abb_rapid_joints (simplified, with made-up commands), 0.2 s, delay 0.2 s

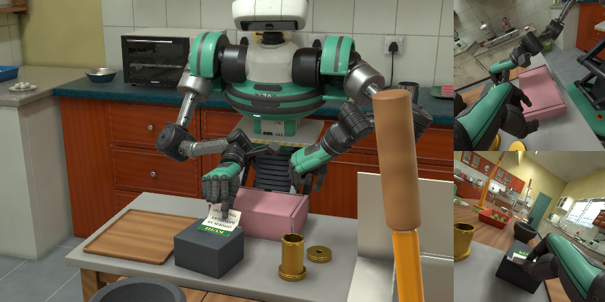R joints 48 10 -55 94 -19 -70 74, 622 38 94, 52 14 -84, 85 -19 49, 0, tips 15 42 124, 17 51 125, 6 43 69, -10 40 61, -21 40 55. L joints 67 47 -46 82 104 -95 -46, 496 202 135, -28 -3 -96, -13 99 1, 17, tips 15 -24 124, 15 -69 125, 6 -43 74, -10 -40 66, -21 -39 60. Torso joints 223. Base. Camera 1754 434 655, -90 -31 -32, -32 95 -1
T_ROB_R: MoveAbsJ [47.9,10.1,-55.0,94.2,-19.0,-70.4,74.2], v10, fine, tool0;
T_ROB_R: g_MoveTo 0.0;
T_ROB_R: Set_thumb [14.7,41.5,124.0];
T_ROB_R: Set_index [16.7,50.8,125.5];
T_ROB_R: Set_middle [6.5,43.3,69.3];
T_ROB_R: Set_ring [-9.6,40.3,61.2];
T_ROB_R: Set_little [-20.8,39.9,55.2];
T_ROB_L: MoveAbsJ [67.0,46.5,-45.9,82.2,104.4,-95.0,-45.6], v10, fine, tool0;
T_ROB_L: g_MoveTo 17.3;
T_ROB_L: Set_thumb [15.1,-23.9,124.2];
T_ROB_L: Set_index [15.3,-68.9,125.2];
T_ROB_L: Set_middle [6.4,-43.5,73.9];
T_ROB_L: Set_ring [-9.9,-40.0,66.4];
T_ROB_L: Set_little [-21.4,-39.2,59.8];
Set_torso [222.7];
Set_base [0.0,0.0,0.0];

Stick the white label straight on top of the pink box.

T_ROB_R: MoveAbsJ [49.5,10.6,-55.4,95.1,-24.8,-68.6,75.1], v150, fine, tool0;
T_ROB_R: g_MoveTo 0.1;
T_ROB_R: Set_thumb [17.2,61.9,115.6];
T_ROB_R: Set_index [20.8,29.4,115.7];
T_ROB_R: Set_middle [6.5,43.3,64.9];
T_ROB_R: Set_ring [-9.6,40.8,57.9];
T_ROB_R: Set_little [-20.8,39.9,52.9];
T_ROB_L: g_MoveTo 17.0;
T_ROB_L: Set_thumb [15.2,-24.3,123.9];
T_ROB_L: Set_index [15.2,-69.1,125.2];
T_ROB_L: Set_middle [6.3,-43.8,74.6];
T_ROB_L: Set_ring [-10.7,-40.1,65.9];
T_ROB_L: Set_little [-20.9,-39.2,59.1];
Set_base [0.1,-0.1,0.0];
